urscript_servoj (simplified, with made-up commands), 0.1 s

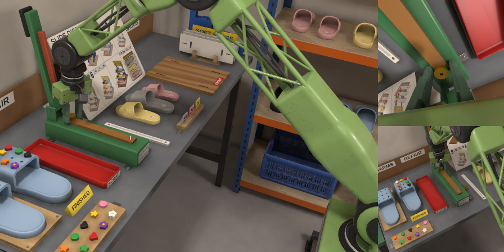R joints 3 47 86 -2 43 17, 985 -49 71, 9 -2 -100, 31 95 0, 34. Torso joints 567. Camera 258 909 834, 28 -79 -54, -92 -39 10
servoj([0.0482, 0.8146, 1.4934, -0.0298, 0.7461, 0.2884])
rq_move(172)
set_torso([0.567])

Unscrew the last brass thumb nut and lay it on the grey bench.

servoj([0.0405, 0.8178, 1.4854, -0.0690, 0.7631, 0.6459])
